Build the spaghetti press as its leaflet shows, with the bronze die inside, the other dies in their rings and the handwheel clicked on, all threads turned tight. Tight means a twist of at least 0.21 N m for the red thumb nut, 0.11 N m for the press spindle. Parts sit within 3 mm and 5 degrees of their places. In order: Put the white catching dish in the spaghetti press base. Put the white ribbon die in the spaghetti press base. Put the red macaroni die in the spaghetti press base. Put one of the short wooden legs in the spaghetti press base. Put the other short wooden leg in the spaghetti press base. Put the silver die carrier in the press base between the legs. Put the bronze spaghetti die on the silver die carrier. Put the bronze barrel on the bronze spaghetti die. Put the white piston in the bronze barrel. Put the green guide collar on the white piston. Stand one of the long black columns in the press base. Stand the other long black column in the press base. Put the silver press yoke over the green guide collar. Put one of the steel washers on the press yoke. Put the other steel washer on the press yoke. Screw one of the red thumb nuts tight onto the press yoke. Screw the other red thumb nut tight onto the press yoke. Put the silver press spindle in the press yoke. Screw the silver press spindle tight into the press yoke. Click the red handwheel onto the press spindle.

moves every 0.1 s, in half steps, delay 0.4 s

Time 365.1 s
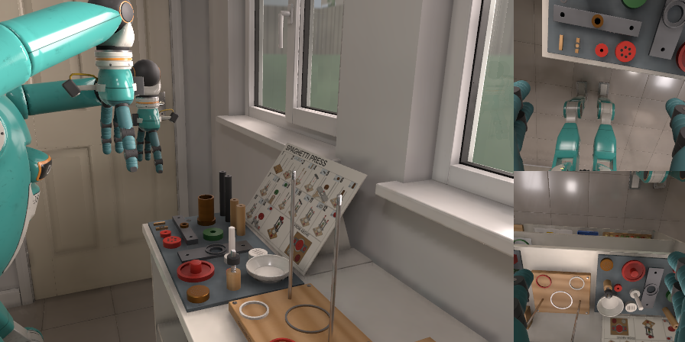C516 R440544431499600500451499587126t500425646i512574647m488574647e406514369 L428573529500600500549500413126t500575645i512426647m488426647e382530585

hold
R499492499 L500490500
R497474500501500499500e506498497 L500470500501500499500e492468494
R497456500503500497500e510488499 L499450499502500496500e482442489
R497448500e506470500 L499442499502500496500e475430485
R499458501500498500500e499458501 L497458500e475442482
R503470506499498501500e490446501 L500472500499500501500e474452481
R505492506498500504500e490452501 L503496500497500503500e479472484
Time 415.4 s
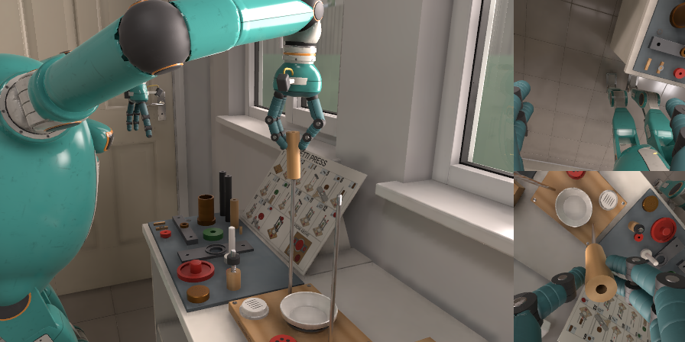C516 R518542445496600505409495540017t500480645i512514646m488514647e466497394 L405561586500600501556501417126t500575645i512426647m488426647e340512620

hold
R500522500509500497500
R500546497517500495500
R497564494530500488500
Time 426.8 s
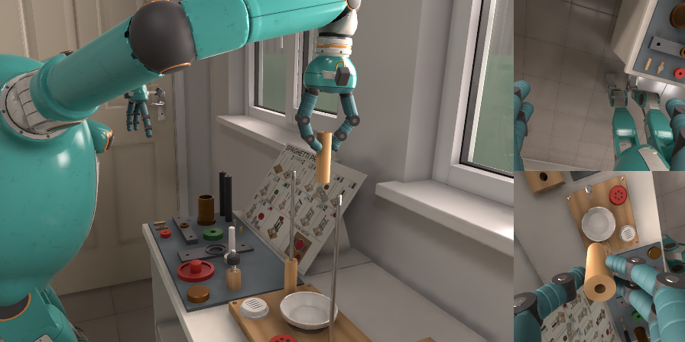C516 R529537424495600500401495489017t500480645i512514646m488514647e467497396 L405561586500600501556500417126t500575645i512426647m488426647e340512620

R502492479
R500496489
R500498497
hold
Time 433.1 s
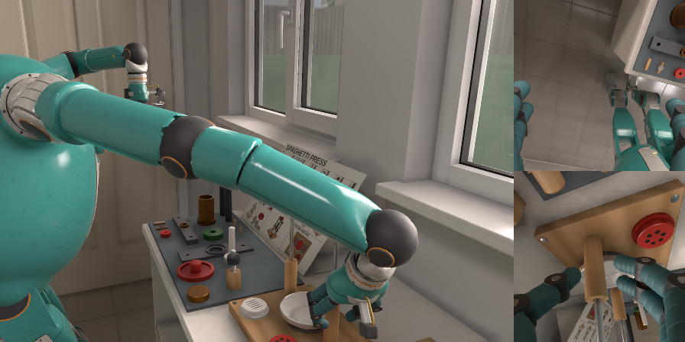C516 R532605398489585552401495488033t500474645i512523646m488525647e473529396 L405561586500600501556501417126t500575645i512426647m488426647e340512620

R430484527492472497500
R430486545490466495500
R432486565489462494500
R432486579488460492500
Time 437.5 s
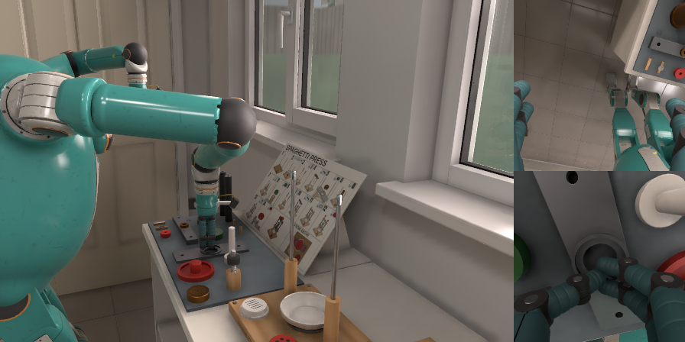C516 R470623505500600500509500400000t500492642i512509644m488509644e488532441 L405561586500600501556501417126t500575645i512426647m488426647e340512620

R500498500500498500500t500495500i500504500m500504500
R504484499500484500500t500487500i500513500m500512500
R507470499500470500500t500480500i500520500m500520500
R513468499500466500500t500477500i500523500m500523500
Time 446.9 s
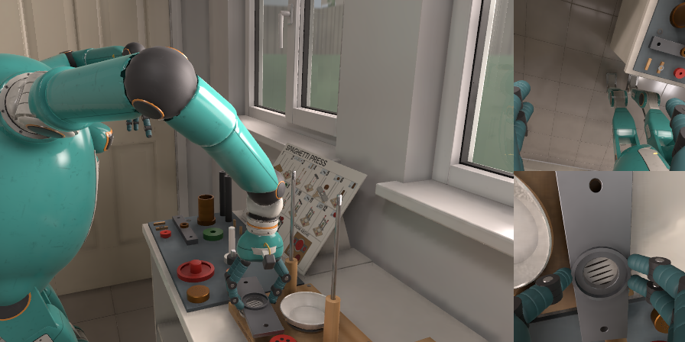C516 R501619431495600499403494477054t500465645i512536646m488536646e468512391 L405561586500600501556501417126t500575645i512426647m488426647e340512620

Rt500498501i500501501
hold
R498500504501500499500
R494500514502500496500
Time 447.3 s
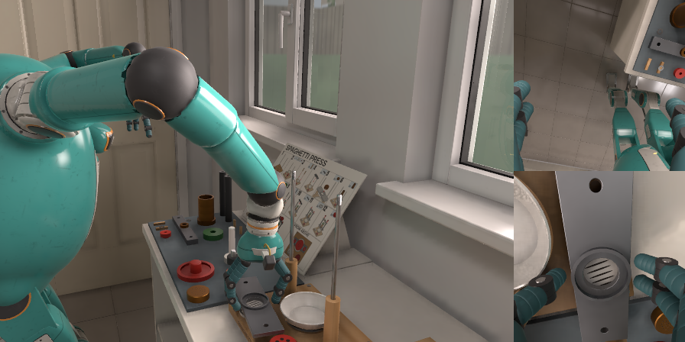C516 R501619431495600499403494477070t500456645i512543646m488543646e468512391 L405561586500600501556501417126t500575645i512426647m488426647e340512620

R491498519502500493500
R489500521502498493500
R492504515502498493500
R497508508
hold
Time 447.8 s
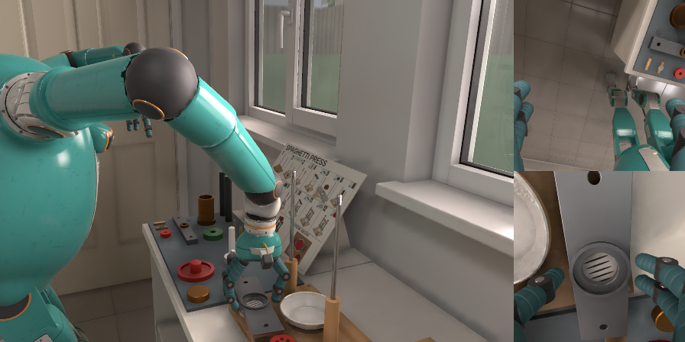C516 R500619434497600500403497477069t500457646i512542647m488543646e468512390 L405561586500600501556501417126t500575645i512426647m488426647e340511620

R500502500
hold
hold
Rt500505500i500495500m500495500
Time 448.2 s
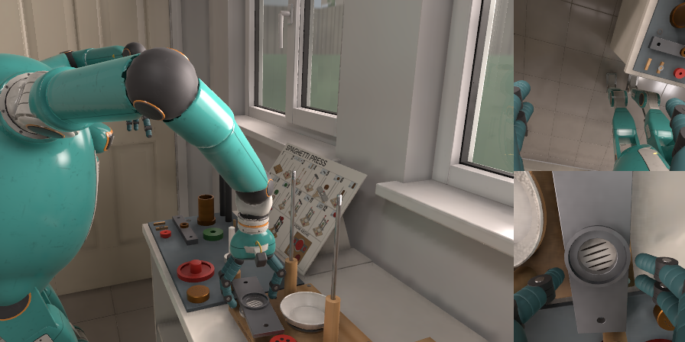C516 R500620436500600500403500476069t500457646i512542647m488543646e468512391 L405561586500600501556501417126t500575645i512426647m488426647e340511620

hold
Rt500505500i500495500m500495500
Rt500505500i500495500m500495500
Rt500505500i500495500m500495500
Rt500500499i500495500m500495500
Rt500499500i500499500m500495500
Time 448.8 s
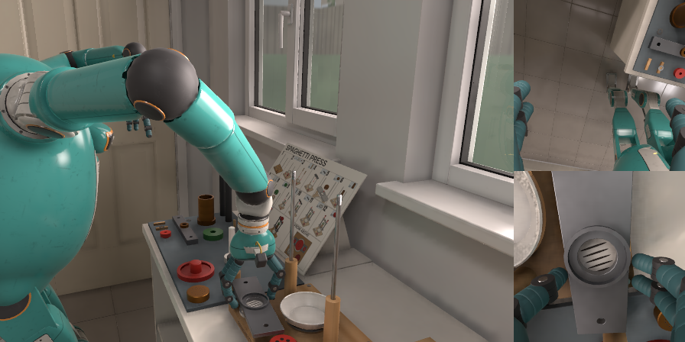C516 R500620436500600500403500476060t500461646i512538647m488539647e468512391 L405561586500600501556501417126t500575645i512426647m488426647e340511620

Rt500512498i500492498m500493499
Rt500525494i500484496m500485497
Rt500534489i500477494m500478494
R500488500t500532489i500477494
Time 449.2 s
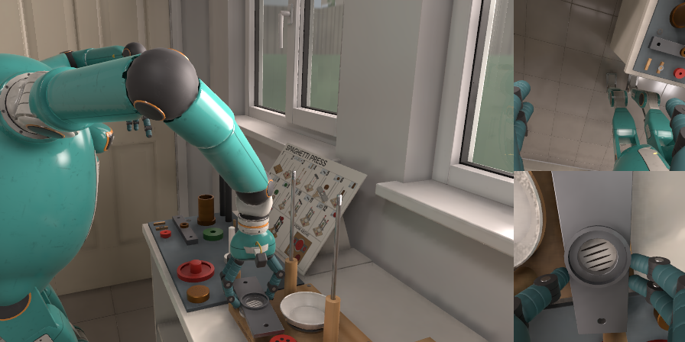C516 R499620436500600500403500476056t500462646i512535647m488534647e468512391 L405561586500600501556501417126t500575645i512426647m488426647e340511620

R500466497t500532489i500475493m500476493
R502440490m500476494
R502416479500498500500
R505404470500496500500
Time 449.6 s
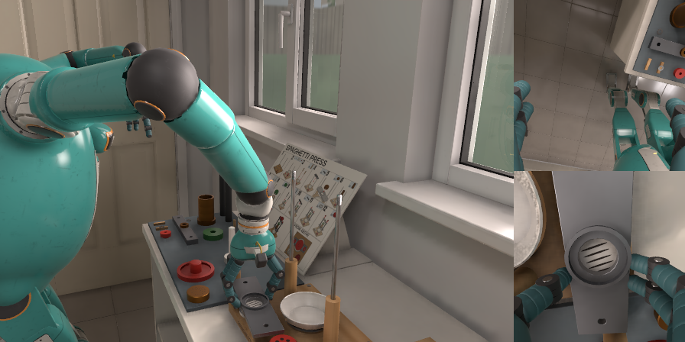C516 R500618436500600500403500476052t500465645i512534647m488534646e468512391 L405561586500600501556501417126t500575645i512426647m488426647e340512620

R513402467499494501500
R520402463499492501500
R523402463499492499500
R521404461499492499500
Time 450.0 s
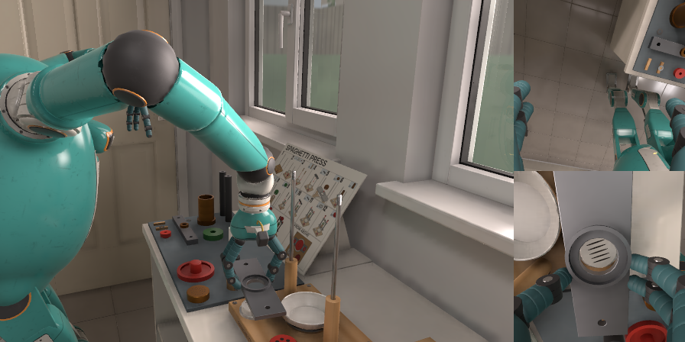C516 R500600431500600501403501475052t500465645i512534646m488534646e459505384 L405561586500600501556501417126t500575645i512426647m488426647e340511620

R523402463499494501500
R523402463499494501500e476498486
R521402464499492499500
R517406468499492499500
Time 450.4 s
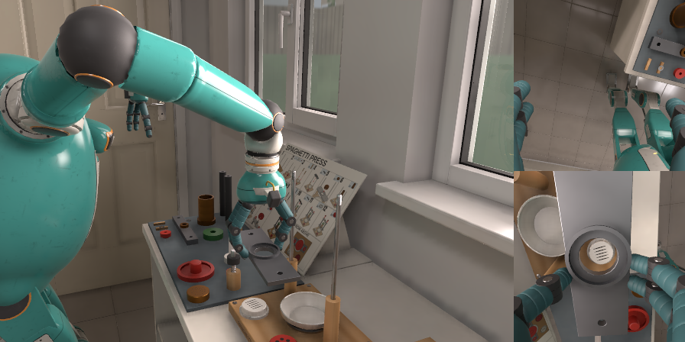C516 R504579423501600500405501469052t500465645i512534646m488534646e450500379 L405561586500600501556501417126t500575645i512426647m488426647e340511620

R515414472
R512432481499498501500
R508454488
R506470492
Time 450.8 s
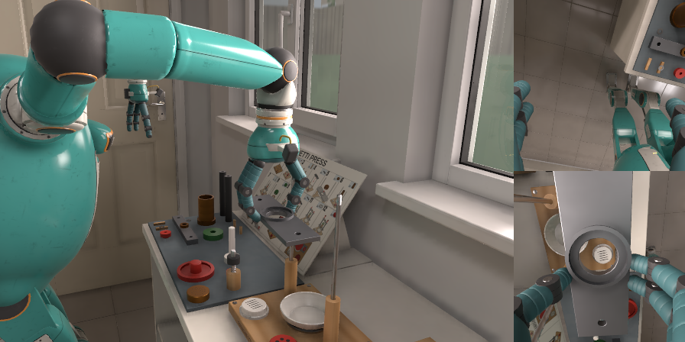C516 R508561416501600501406501465052t500465645i512534646m488534646e445499376 L405561586500600501556501417126t500575645i512426647m488426647e340512620

R505476493
R502482496
hold
hold
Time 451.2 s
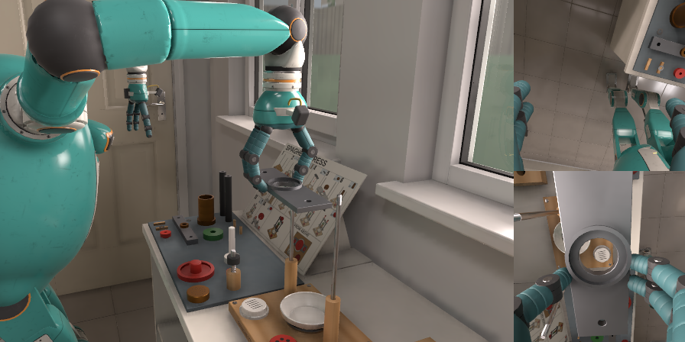C516 R509550413500600501407500464052t500465645i512534646m488534646e446498376 L405561586500600501556501417126t500575645i512426647m488426647e340512620

hold
R513498517
R527498535497500500500
R539500548
R543500553496500501500
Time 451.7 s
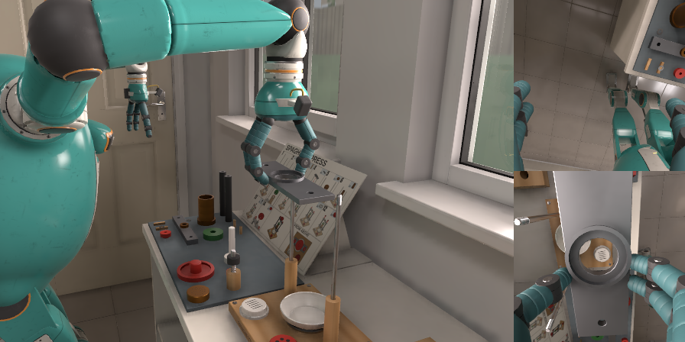C516 R509548412500600500407500464052t500465645i512534646m488534646e446498377 L405561586500600501556501417126t500575645i512426647m488426647e340512620

R545500557
R542502554497498500500
R530506541
R519510526499500499500
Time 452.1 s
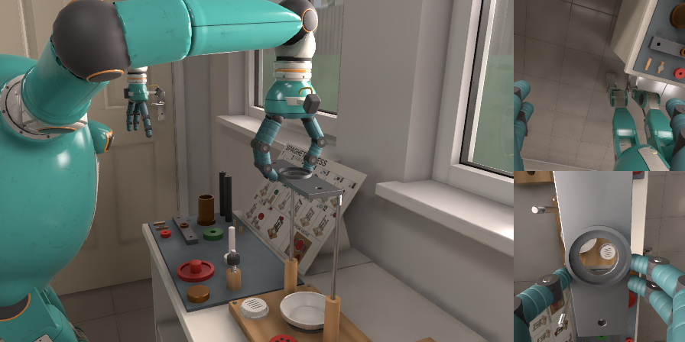C516 R517548421499600499407499464052t500465645i512534646m488534646e456499383 L405561586500600501556501417126t500575645i512426647m488426647e340512620

R510510510
R503512503
R500514500
R499514499
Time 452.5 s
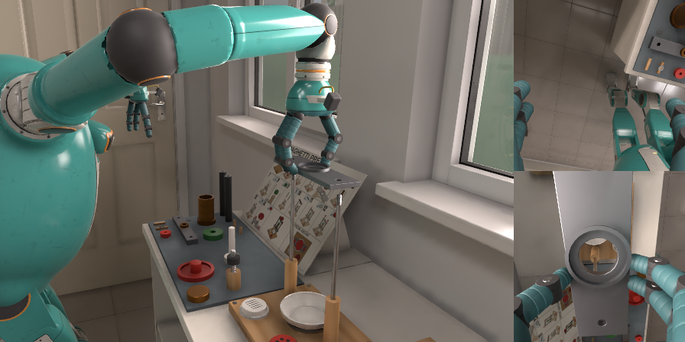C516 R524549430499600497407498463052t500465645i512534646m488534646e464501391 L405561586500600501556501417126t500575645i512426647m488426647e340512620

R500512500
R500510500
R500506500
R500506500
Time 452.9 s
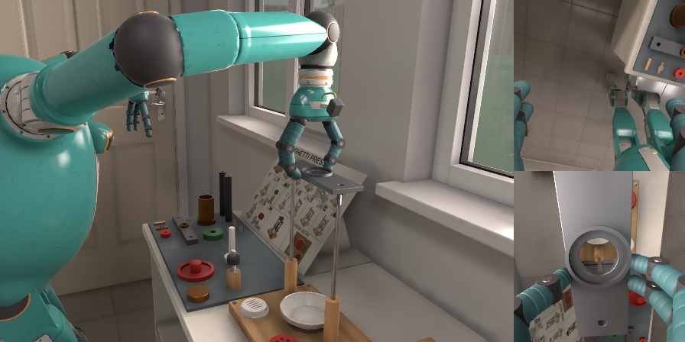C516 R525553430499600497407498463052t500465645i512534646m488534646e465501391 L405561586500600501556501417126t500575645i512426647m488426647e340512620

hold
hold
R499500501
R497494500
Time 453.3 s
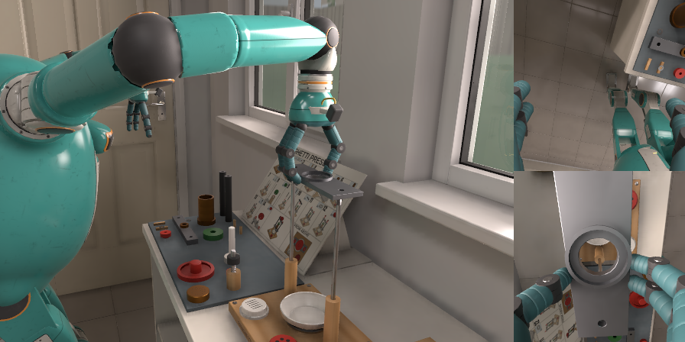C516 R525553431499600497407498463052t500466645i512534646m488534646e465501391 L405561586500600501556501417126t500575645i512426647m488426647e340512620

R496494501
hold
R499500501
R499504501
R500508500
R500508500
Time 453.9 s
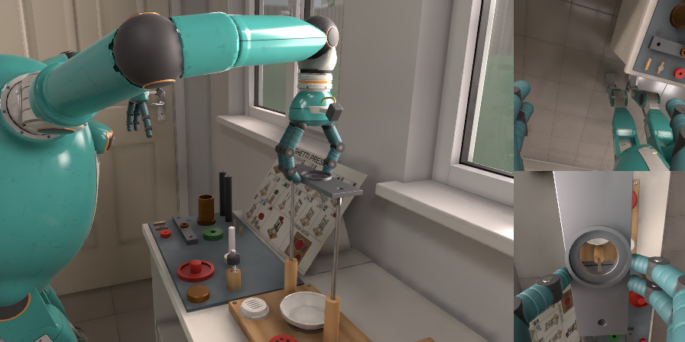C516 R524553431499600497407498463052t500466645i512534646m488534646e464501390 L405561586500600501556501417126t500575645i512426647m488426647e340512620

R500504500
hold
hold
R504504502495500510500
